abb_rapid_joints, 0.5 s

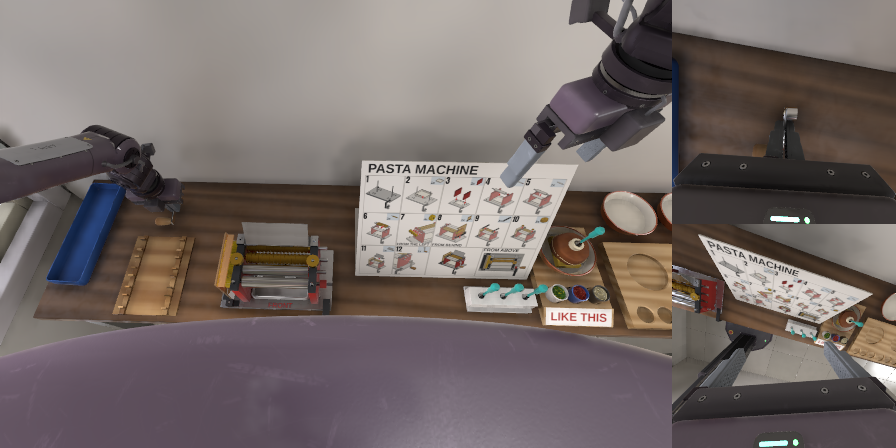R joints 156 58 -138 126 -83 31 127, 377 -277 437, 0 0 -100, 34 -94 0, 110. L joints 71 44 -119 55 -40 6 112, 545 428 32, 14 4 -99, 6 -100 -4, 3. Torso joints 932. Base. Head 0 63. Camera 120 0 772, 45 0 -89, 0 -100 0
T_ROB_R: MoveAbsJ [156.0,58.0,-137.5,126.4,-82.6,31.3,126.6], vmax, fine, tool0;
T_ROB_R: g_MoveTo 110.0;
T_ROB_L: MoveAbsJ [71.2,44.1,-118.7,54.6,-40.5,5.8,112.4], vmax, fine, tool0;
T_ROB_L: g_MoveTo 2.9;
Set_torso [931.7];
Set_base [0.0,0.0,0.0];
Set_head [-0.1,62.9];

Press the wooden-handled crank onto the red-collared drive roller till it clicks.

T_ROB_R: MoveAbsJ [155.9,58.0,-137.5,126.4,-82.5,31.3,126.7], vmax, fine, tool0;
T_ROB_L: MoveAbsJ [80.6,48.0,-122.6,73.1,-43.4,-2.1,104.9], vmax, fine, tool0;
T_ROB_L: g_MoveTo 0.2;
